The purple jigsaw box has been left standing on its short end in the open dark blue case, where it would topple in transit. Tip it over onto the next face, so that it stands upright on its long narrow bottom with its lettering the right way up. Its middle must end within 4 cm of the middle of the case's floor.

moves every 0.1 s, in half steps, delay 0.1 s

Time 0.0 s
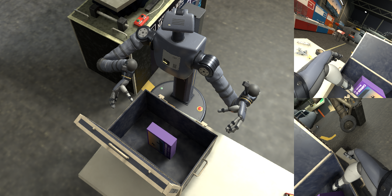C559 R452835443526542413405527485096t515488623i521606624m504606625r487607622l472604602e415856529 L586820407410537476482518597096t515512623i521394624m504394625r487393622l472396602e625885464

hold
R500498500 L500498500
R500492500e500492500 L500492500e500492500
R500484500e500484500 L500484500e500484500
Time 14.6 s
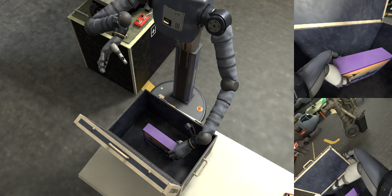C559 R452750443526542413405528485096t515488623i521606624m504606625r487607622l472604602e415771529 L520873391453580539564501577056t516489624i522418625m505418625r488418622l473420609e598807453

L499470504t499515500i500486500m500485500r500485500l500486498
L502448502498500500500t500520499i499479499m499479500r500483500l500483495
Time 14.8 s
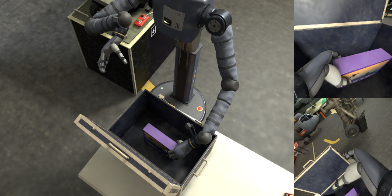C559 R452750443526542413405527485096t515488623i521606624m504606625r487607622l472604602e415771529 L520870391453580538564501577071t515497625i522411626m505411626r488410622l473411609e599806453

L505430505491498503500t500516498m499483500r499483500l500487495
L507422509483498505500e565476511
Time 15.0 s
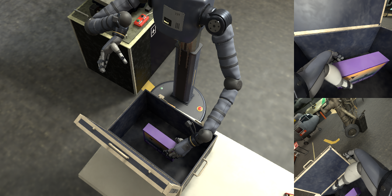C559 R452750443526542413405528485096t515488623i521606624m504606625r487607622l472604602e415771529 L521863391452580536564503577096t515510624i521396625m504397626r488398622l473401605e605805453

L510426514474496510500i500498499l499495497
L511436518470494511500i500499500
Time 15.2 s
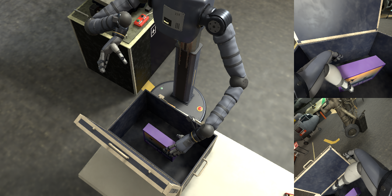C559 R452750443526542413405527485096t515488623i521606624m504606625r487607622l472604602e415771529 L522854392450582527562513577096t515512623i521395624m504394626r487393622l472398603e613802455

L512444522467494513500
L513448520465494514500
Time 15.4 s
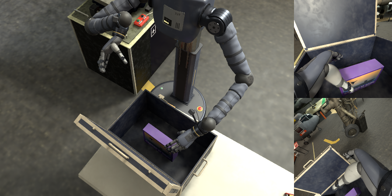C559 R452750443526542413405527485096t515488623i521606624m504606625r487607622l472604602e415771529 L523848394445582516560525576096t515513623i521394624m504394626r487393622l472399604e619801460

L513452518465494512500
L511454518465494512500
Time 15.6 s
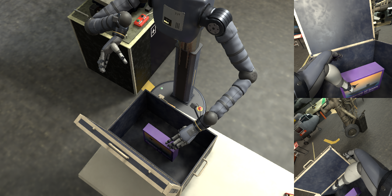C559 R452750443526542413405527485096t515488623i521606624m504606625r487607622l472604602e415771529 L524843395441581503556538573096t515513623i521394624m504394626r487393622l472399604e624800464

L511454520465494512500
L511456520465494512500
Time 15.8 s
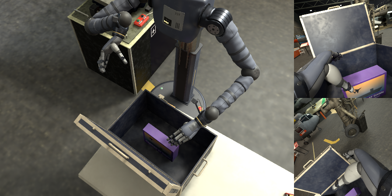C559 R452750443526542413405527485096t515488623i521606624m504606625r487607622l472604602e415771529 L525837397438578491553550569096t515513623i521394624m504394626r487393622l472399604e627800469

L509464516472496511500
L506474511478496508500
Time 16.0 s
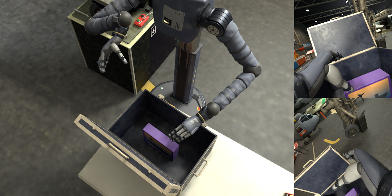C559 R452750443526542413405527485096t515488623i521606624m504606625r487607622l472604602e415771529 L526833399435573482549560563096t515513623i521394624m504394626r487393622l472399604e629801474

L503484507487498504500
hold
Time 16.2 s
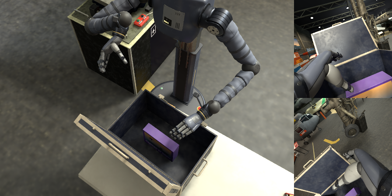C559 R452750443526542413405527485096t515488623i521606624m504606625r487607622l472604602e415771529 L527831399434571477548564560096t515513623i521394624m504394626r487393622l472399604e628803477

hold
hold
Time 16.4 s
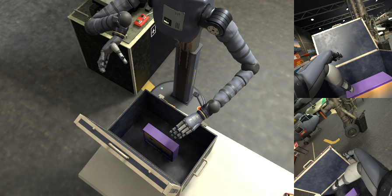C559 R452750443526542413405527485096t515488623i521606624m504606625r487607622l472604602e415771529 L527831399434571477548564560096t515513623i521394624m504394626r487393622l472399604e628803478

hold
L500500500
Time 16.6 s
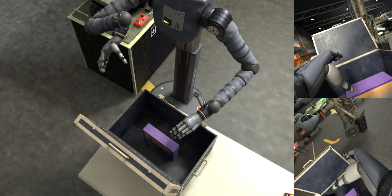C559 R452750443526542413405527485096t515488623i521606624m504606625r487607622l472604602e415771529 L527831399434571477548564560096t515513623i521394624m504394626r487393622l472399604e628803478

hold
hold
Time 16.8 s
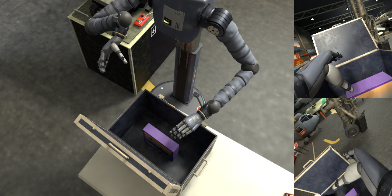C559 R452750443526542413405527485096t515488623i521606624m504606625r487607622l472604602e415771529 L527831399434571477548564560096t515513623i521394624m504394626r487393622l472399604e628803478

hold
hold
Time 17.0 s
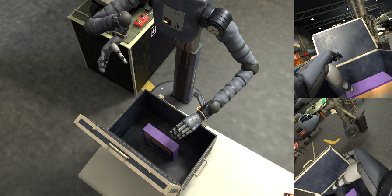C559 R452750443526542413405527485096t515488623i521606624m504606625r487607622l472604602e415771529 L527831399434571477548564560096t515513623i521394624m504394626r487393622l472398604e628803478

done
